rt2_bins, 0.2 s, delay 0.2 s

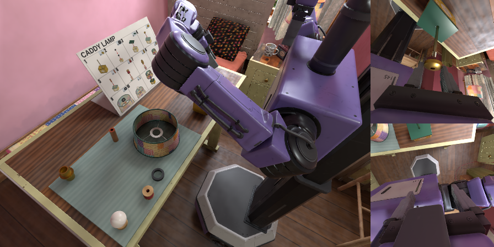R 147 -145 1166, 0 0 -100, 0 -100 0, 94. L 371 -119 1007, -52 -32 -79, 53 -85 -1, 43. Base. Camera 175 546 1436, 26 -58 -77, -89 -46 5

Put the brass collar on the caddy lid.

0 128 128 128 128 128 128 0 128 128 124 128 128 128 171 128 128 128
